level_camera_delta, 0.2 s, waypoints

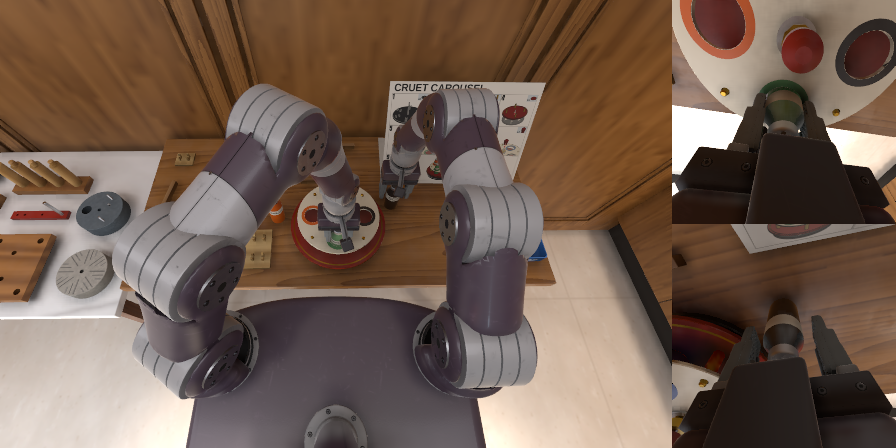R 170 770 510, 0 100 0, 100 0 0, 62. L 6 725 349, 0 100 0, 100 0 0, 41. Base. Head 0 62. Camera 836, 0 88 47, 100 0 0

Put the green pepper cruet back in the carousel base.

R500502499500500499500 L500499500499501501495 B500499500 E498500
